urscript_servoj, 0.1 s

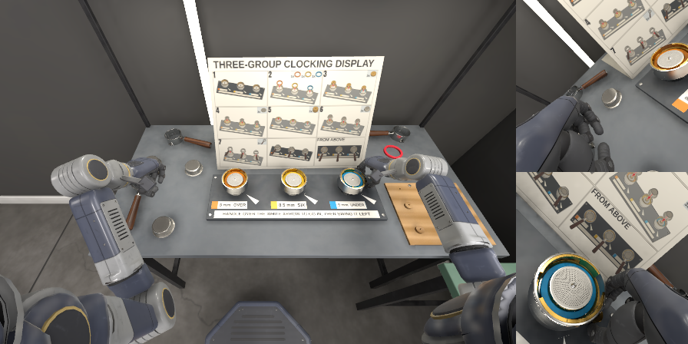R joints 69 47 -74 73 55 -54 -18, 550 -381 20, 0 -1 -100, 98 21 0, 30, tips 15 25 124, 24 69 125, 6 69 125, -10 40 66, -21 39 59. L joints 17 16 9 111 19 -95 -29, 457 292 121, 1 0 -100, -98 19 -1, 4, tips 18 -33 106, 18 -61 108, 7 -43 74, -10 -40 66, -21 -39 60. Torso joints 664. Base. Head 0 53. Camera 107 -1 659, 60 0 -80, 0 -100 0
servoj([1.2049, 0.8171, -1.2896, 1.2676, 0.9589, -0.9357, -0.3185]) # right
rq_move(176) # right
set_thumb([0.015, 0.025, 0.124]) # right
set_index([0.024, 0.069, 0.125]) # right
set_middle([0.006, 0.069, 0.125]) # right
set_ring([-0.010, 0.040, 0.066]) # right
set_little([-0.021, 0.039, 0.059]) # right
servoj([0.2905, 0.2761, 0.1529, 1.9400, 0.3315, -1.6610, -0.5143]) # left
rq_move(244) # left
set_thumb([0.018, -0.033, 0.106]) # left
set_index([0.018, -0.061, 0.108]) # left
set_middle([0.007, -0.043, 0.074]) # left
set_ring([-0.010, -0.040, 0.066]) # left
set_little([-0.021, -0.039, 0.060]) # left
set_torso([0.664])
set_base([0.000, 0.000, 0.0000])
set_head([0.0002, 0.9252])

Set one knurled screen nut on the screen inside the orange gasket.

servoj([1.2053, 0.8170, -1.2899, 1.2687, 0.9580, -0.9361, -0.3174]) # right
rq_move(189) # right
set_thumb([0.015, 0.029, 0.124]) # right
set_index([0.024, 0.065, 0.125]) # right
set_middle([0.006, 0.064, 0.125]) # right
rq_move(243) # left
set_index([0.019, -0.061, 0.108]) # left
set_middle([0.007, -0.044, 0.073]) # left
set_base([0.000, 0.000, 0.0001])
